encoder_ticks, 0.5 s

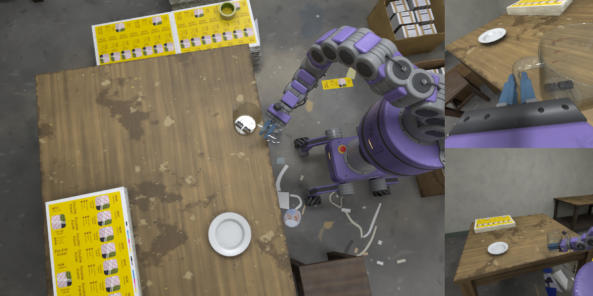R joints 23 27 17 24 80 20 2, 563 -84 86, 66 62 -43, 69 -73 0, 13. Torso joints 175. Base. Camera 782 269 1561, -3 -21 -98, -99 13 0
2305,2351,2239,2326,2960,2272,2069,13,175,0,0,2048

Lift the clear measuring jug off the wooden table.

2295,2345,2255,2333,2962,2266,2022,0,175,0,0,2048
